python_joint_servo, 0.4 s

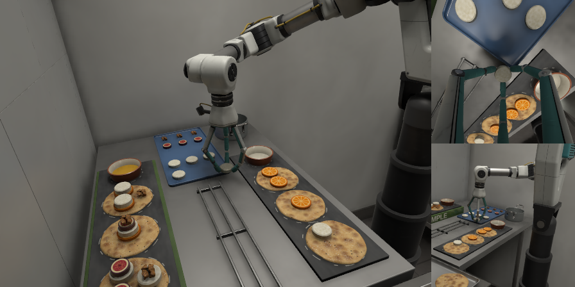R joints 51 52 -63 96 -114 87 35, 485 -243 41, 0 0 -100, -100 -6 0, 38, tips 0 -25 199, 22 13 199, -22 13 199. Torso joints 530. Base. Camera 757 447 499, -30 -84 -45, -93 37 -7
arm.servo_j([0.882, 0.913, -1.099, 1.678, -1.984, 1.514, 0.619])
arm.gripper.move(0.038)
arm.move_thumb(0.000, -0.025, 0.199)
arm.move_index(0.022, 0.013, 0.199)
arm.move_middle(-0.022, 0.013, 0.199)
torso.move(0.530)
base.move(0.000, 0.000, 0.000)

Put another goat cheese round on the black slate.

arm.servo_j([0.897, 0.698, -1.133, 1.757, -2.072, 1.632, 0.999])
arm.gripper.move(0.023)
arm.move_thumb(0.000, -0.021, 0.198)
arm.move_index(0.016, 0.009, 0.198)
arm.move_middle(-0.017, 0.010, 0.198)
